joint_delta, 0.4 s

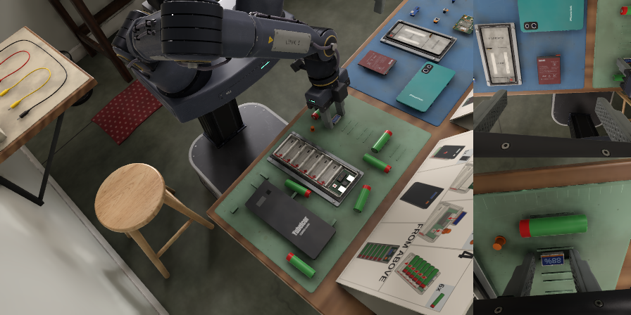R joints -13 63 31 102 -81 51 -91, 437 66 15, 26 3 -96, -13 99 0, 42. L joints -3 10 -4 101 -21 70 7, 411 280 235, 0 0 -100, 0 -100 0, 110. Torso joints 504. Base. Camera 780 -364 742, -51 20 -84, 63 75 -20

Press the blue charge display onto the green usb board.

R499500501498504502498474 B500500500
